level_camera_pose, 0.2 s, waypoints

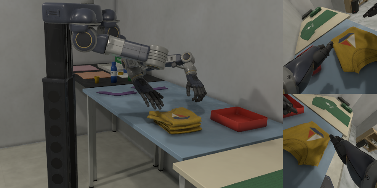R 46 455 1537, 11 99 7, 58 0 -82, 29, tips 56 104 75, 27 143 97, 4 152 103, -17 144 98, -40 123 85. L 270 457 1651, -13 99 -6, -41 0 91, 0, tips 64 -95 80, 23 -81 105, 5 -84 111, -13 -78 106, -32 -69 91. Base. Camera 564, 1 25 97, 100 -2 0
R512614634511599507558500418029t500500500i500500500m500500500r500500500l500500500 L567614663487599494459500591000t500500500i500500500m500500500r500500500l500500500 B500500500

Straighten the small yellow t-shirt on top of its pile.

R510614634511599508560500420029t499500500m500501499r500501499l500501499 L567614663488599493455500589000
